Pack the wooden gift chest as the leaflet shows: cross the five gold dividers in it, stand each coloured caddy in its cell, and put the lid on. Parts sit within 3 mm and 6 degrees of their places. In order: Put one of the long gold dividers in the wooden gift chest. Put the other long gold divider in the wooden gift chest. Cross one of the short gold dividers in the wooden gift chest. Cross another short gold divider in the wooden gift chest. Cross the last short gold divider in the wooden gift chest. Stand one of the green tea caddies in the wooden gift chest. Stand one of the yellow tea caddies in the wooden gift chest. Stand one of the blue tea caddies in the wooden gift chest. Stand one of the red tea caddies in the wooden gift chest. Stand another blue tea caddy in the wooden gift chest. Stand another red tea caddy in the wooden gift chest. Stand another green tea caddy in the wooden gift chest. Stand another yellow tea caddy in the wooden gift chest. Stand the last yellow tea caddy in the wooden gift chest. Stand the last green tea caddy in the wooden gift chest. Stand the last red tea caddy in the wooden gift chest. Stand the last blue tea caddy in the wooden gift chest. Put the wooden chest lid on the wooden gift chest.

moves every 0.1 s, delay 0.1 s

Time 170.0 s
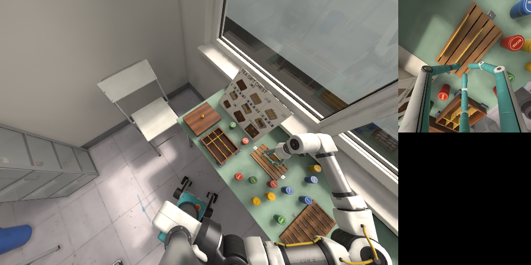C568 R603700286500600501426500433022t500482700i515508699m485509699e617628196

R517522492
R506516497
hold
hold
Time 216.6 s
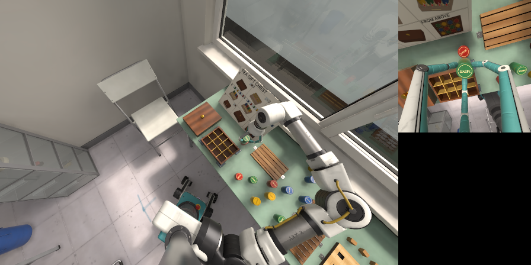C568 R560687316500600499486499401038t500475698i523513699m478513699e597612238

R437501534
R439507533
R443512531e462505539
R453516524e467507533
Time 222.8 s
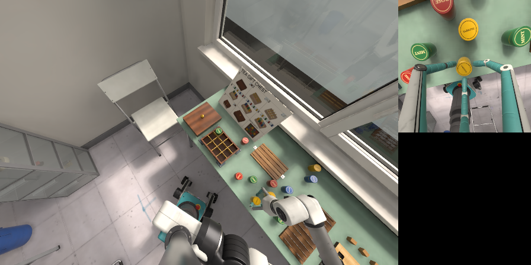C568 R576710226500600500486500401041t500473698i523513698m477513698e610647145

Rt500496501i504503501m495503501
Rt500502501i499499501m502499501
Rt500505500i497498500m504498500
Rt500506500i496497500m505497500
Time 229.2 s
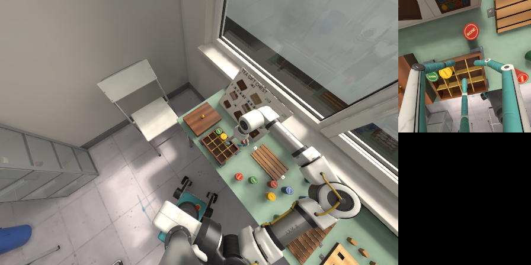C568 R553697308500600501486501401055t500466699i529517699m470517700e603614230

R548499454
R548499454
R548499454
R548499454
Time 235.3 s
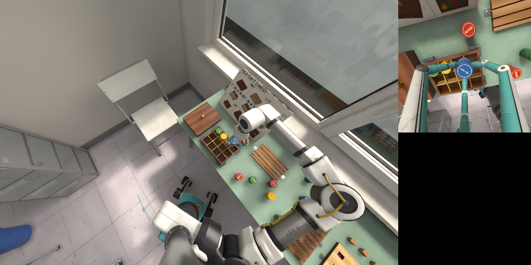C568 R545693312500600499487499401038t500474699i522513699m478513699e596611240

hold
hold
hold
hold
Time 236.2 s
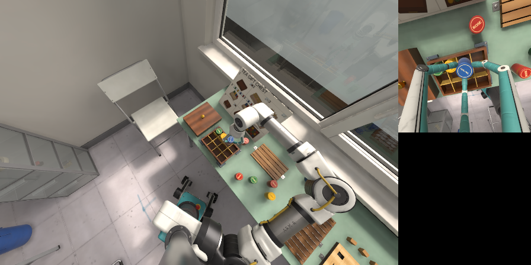C568 R543698314500600500487500401038t500474699i522513699m478513699e596614242

R498532500
R498528500t500511497i485491495m515490495
R499518499t500504500i495497499m505497499
R499508499t500499500i501500500m500501500
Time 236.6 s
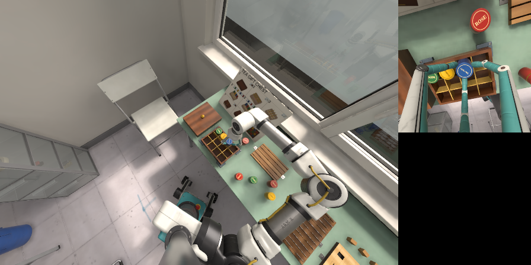C568 R543709314500600500487500401038t500474699i522513699m478513699e596619244

Rt500499500i501501500m499501500
Rt500499500i501501500m499501500
Rt500498500i502501500m498501500
Rt500494500i505503500m495503500
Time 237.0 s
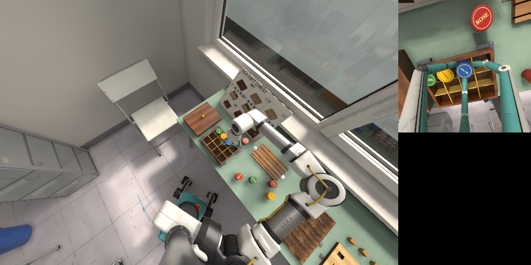C568 R543710314500600500487500401043t500472699i524514699m476514700e596619244

Rm495503500
Ri503502500m496502500
hold
R499497500i501500500
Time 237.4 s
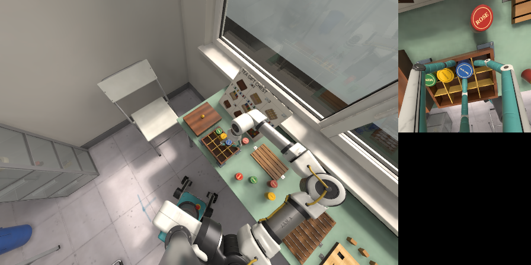C568 R543710314500600500487500401055t500466699i529517699m471517700e596619244

R498489500
R500478500
R508467500e501487492
R520463501e505486486
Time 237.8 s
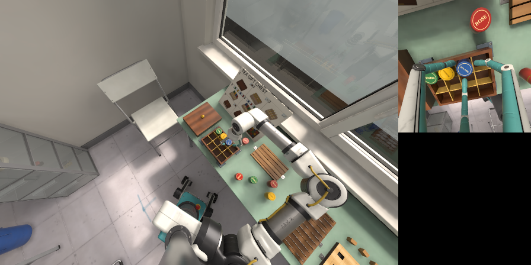C568 R544704314500600500487500401055t500466699i530517699m470517700e596617243

R536472503e510494483
R549486504e515504481
R556500505e516511483
R554507504e515512484
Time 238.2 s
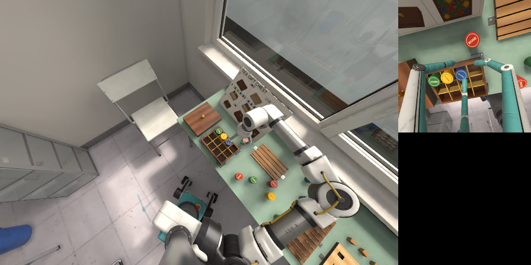C568 R559698315500600500487500401055t500466699i530517699m470517700e601615236

R544510503
R532509502
R518506501
R508502501
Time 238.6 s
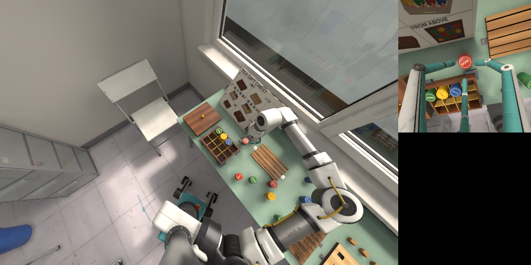C568 R571701316499600500487500401055t500466699i530517699m470517700e603618233

hold
hold
hold
R498508500
R498518500t500502500i498499500m502498500
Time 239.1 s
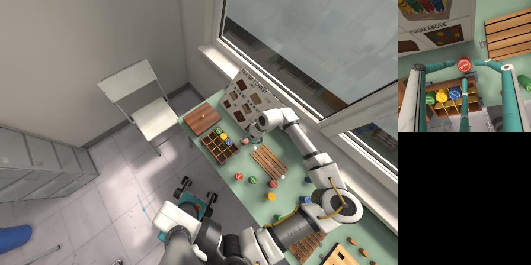C568 R572702316500600500487500401055t500466699i530517699m470517700e603619233

R498526500t500504499i494497499m506496499
R498525500t500501500i498499500m502499500
R498516499t500505500i494496499m506497499
Rt500500501i501501501m498501501
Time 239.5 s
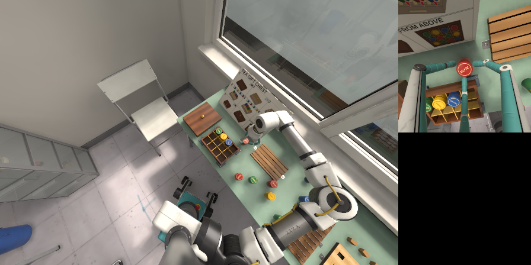C568 R572710316500600500487500401046t500470699i525514699m475515699e604623234

Rm498501500
Rt500502500i498499500m502499500
R499499500t500505500i495497500
Rt500505500m504498500
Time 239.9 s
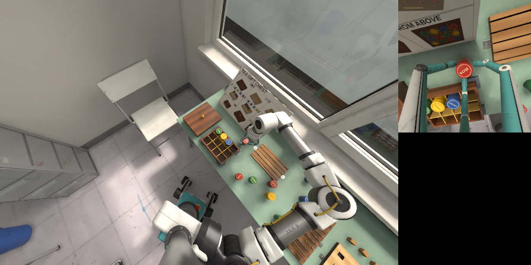C568 R572711316500600500487500401042t500472700i523514700m476514699e604623234

Rt500505499i494496499m506497499
Rt500513495i482489493m518489494
Rt500520493i474484489m526484490
R499497499t500517495i477486491m523487492
R499488499t500518495i477486491m524487491
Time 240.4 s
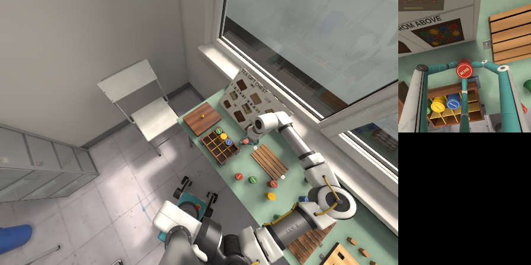C568 R572711316500600500487500401038t500475698i521513699m478513699e604623234

R499475499i476485491m525486491
R497459499
R493449497
R480453489e495478495
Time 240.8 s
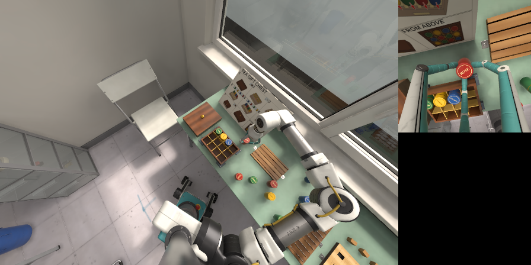C568 R571702316500600500487500401038t500475698i522513699m478513699e603618233

R466465480e495478494
R455483474e496484496
R452496472
R458504475
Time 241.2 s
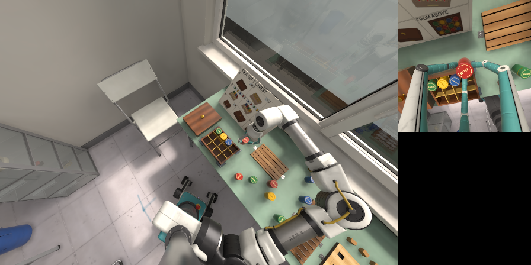C568 R561692310500600501487501401038t500475698i522513699m478513699e602612231

R468505481
R480503488
hold
Ri476486491m525487491
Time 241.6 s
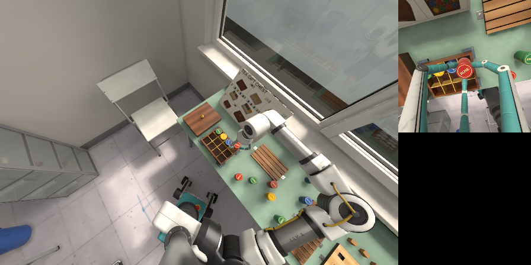C568 R551693304500600501487501401038t500475698i522513699m478513699e601611231

hold
hold
R499509500
R499519499
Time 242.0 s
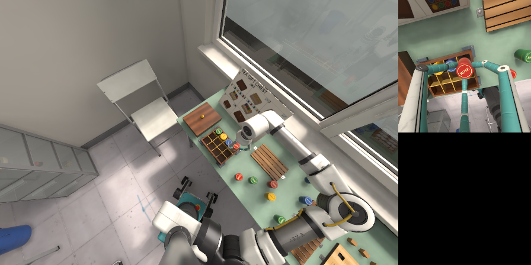C568 R550694303500600500487500401038t500475698i522513699m478513699e601611231

R499529499
R499532499
R499531499
R499528499t500513497i481489494m519490494
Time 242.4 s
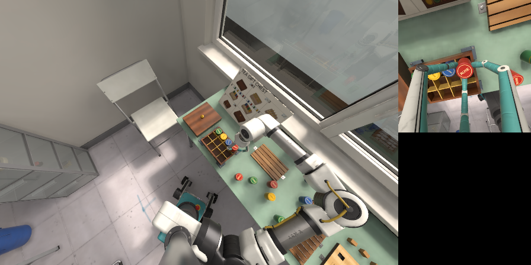C568 R550704303500600500487500401038t500475698i522513699m478513699e602616232

R499518500t500504499i494496498m507497498
Rt500499500i501500500m499500500
R498501500t500499500i501501500m499501500
Rt500499500i501501500m498501500
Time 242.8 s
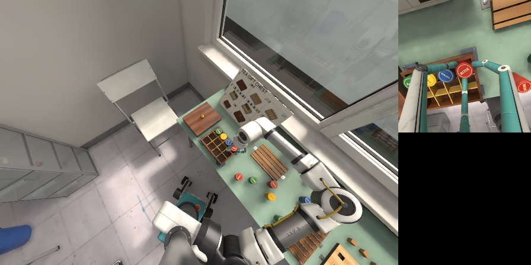C568 R550709303500600500487500401042t500473699i524514699m476514699e603618233

Rt500498500i501501500m498501500
Rt500494500i505503500m495503500
Ri505503500
Rt500497501i504502500
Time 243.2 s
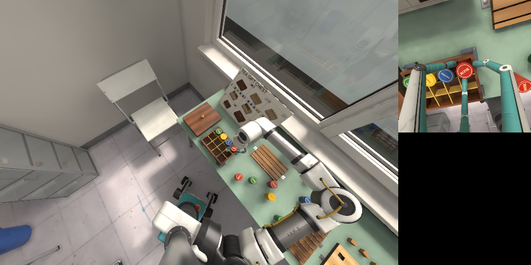C568 R550709303500600500487500401052t500467699i528517699m472517699e603618233

Rt500499501
R499497499m499500500
R499487499t500499500
R501476499e499490495
R512466495e503486485
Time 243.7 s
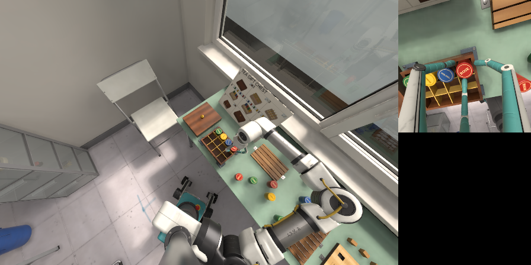C568 R550707303500600500487500401055t500466699i529517699m470517699e603617232

R525464489
R541474481
R553486477
R560495474
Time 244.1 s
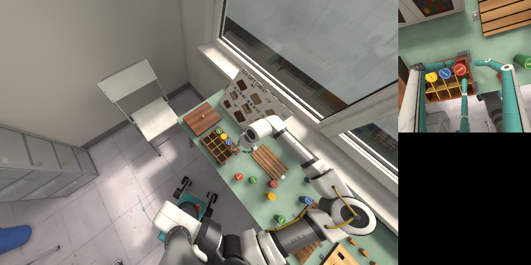C568 R560698300500600500487500401056t500466699i529517699m470517699e608615222

R562498473e520511453
R561499473
R561498473
R562498473
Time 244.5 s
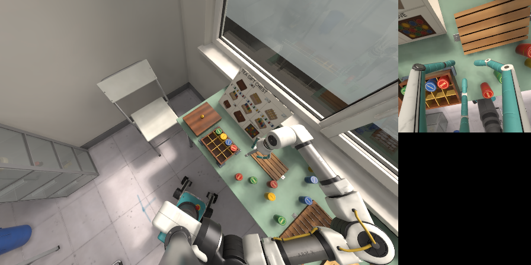C568 R581697291499600501487501401056t500466699i529517699m470517699e614618205

R562499473e510514459
R561499473e507511462
R561499474
R561499473
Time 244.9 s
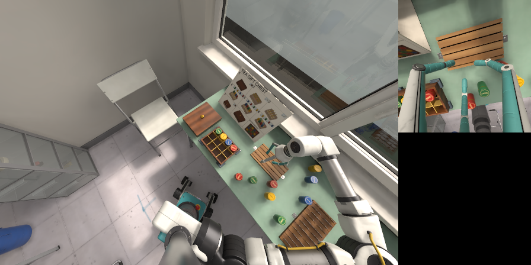C568 R602697283499600501487501401056t500466699i529517699m470517699e617623192

R562499473
R562499473
R562498473
R562498473
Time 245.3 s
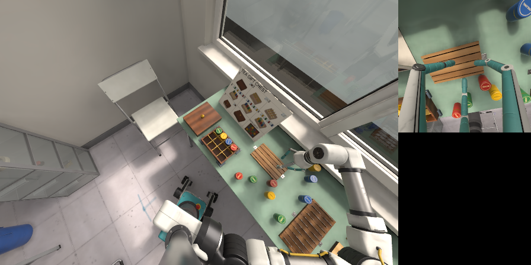C568 R624698274499600500487500401056t500466699i529517699m470517699e618628184

R562498473e501504488
R561498473
R561499474
R559503474
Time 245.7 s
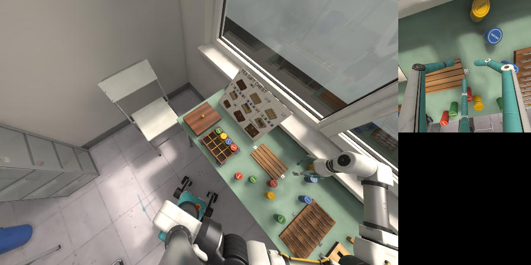C568 R645697265499600500487500401056t500466699i529517699m470517699e618629179

R556507475
R546510479
R534509485
R519505491
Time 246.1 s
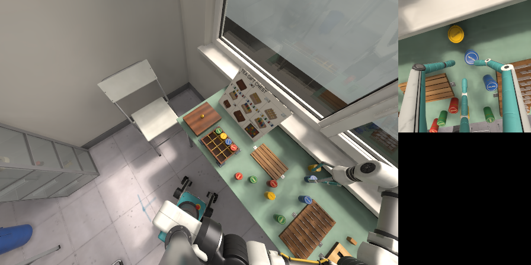C568 R663700257499600500487500401056t500466699i529517699m470517699e618631180

hold
R501499499
hold
hold
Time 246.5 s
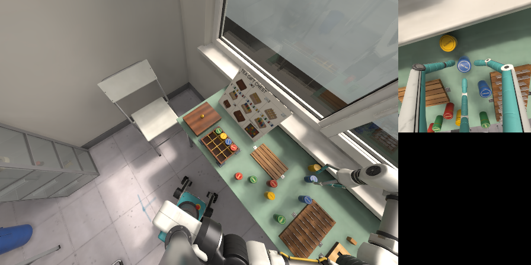C568 R667702256500600500487500401056t500466699i529517699m470517699e618632180

R497508500
R496518499t500503500i498498500m502499500
R496525499t500504499i495497499m504498499
R498524499t500511498i486492497m513493497
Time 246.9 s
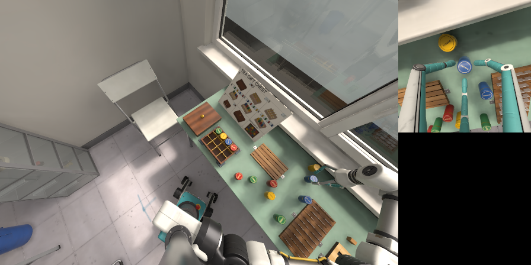C568 R666707256500600500487500401050t500468699i527516699m472516699e618633179

R498516500t500502500i498499500m502499500
Rt500497501i504503501m497502501
Rt500496501i506503501m496502502
Rt500502501i499499501m501500501
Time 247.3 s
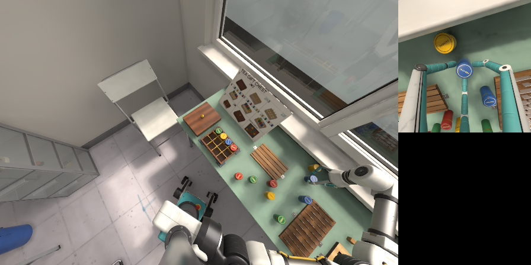C568 R666711256500600500487500401049t500469699i527516699m473515699e618635179

Rt500504500m504498500
Rt500505500i496498500
Rt500503499i497498499m503498499
Rt500511497i486492496m513492496
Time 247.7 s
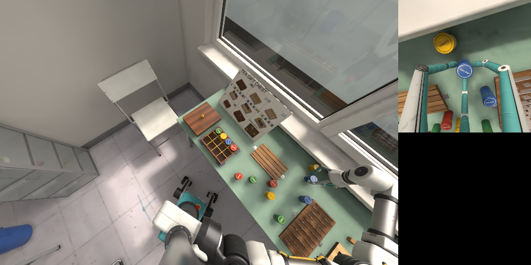C568 R666711256500600500487500401042t500473700i524514700m476514699e618635179

Rt500519494i476486492m524486492
R498496499t500521493i473485490m527484490
R498486499t500520494i475486490m526485490e500495504
R498474500t500518495i476486491m524485491e499491504
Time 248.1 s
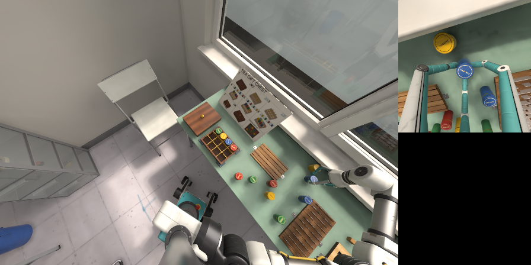C568 R666710256500600500487500401038t500476698i522513699m478514699e618635179

R496457501t500517495e498484505
R491448503i476487491e498484506
R476452510
R459465518
